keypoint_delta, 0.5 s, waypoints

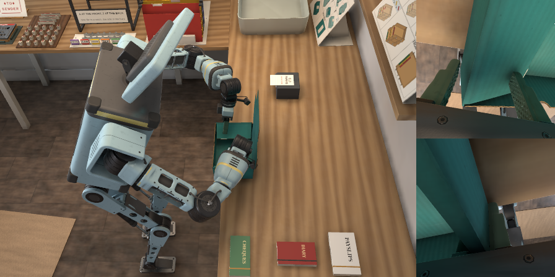R -30 1486 1098, -35 94 2, -6 0 -100, 9. L -20 1435 1332, -15 97 -21, -1 -22 -98, 63. Base. Camera 2265, -5 75 66, 100 7 0

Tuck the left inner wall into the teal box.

R503512498483494493484494511 L531545494446504558446476518 B500500501
